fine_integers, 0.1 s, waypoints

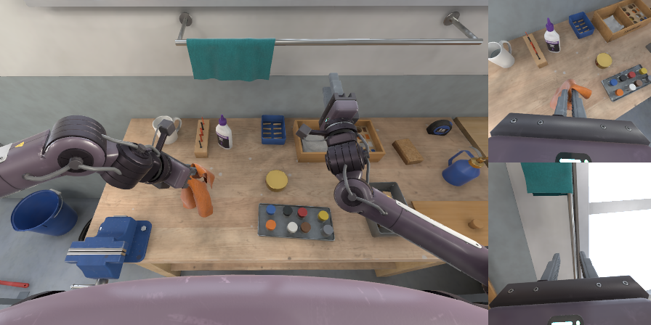R 601 -219 384, 98 0 18, -18 0 98, 37. L 435 144 244, 47 -30 -83, -53 -85 0, 8. Base. Head 0 56. Camera 126 0 739, 56 0 -83, 0 -100 0
60145,-21909,38386,10762,10781,12821,3695,43459,14384,24390,27498,-7800,8365,794,0,0,0,-6,9782

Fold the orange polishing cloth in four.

60138,-21913,38389,10774,10776,12818,3695,40467,16054,23736,27419,-7879,8378,602,-16,48,1,-48,9766
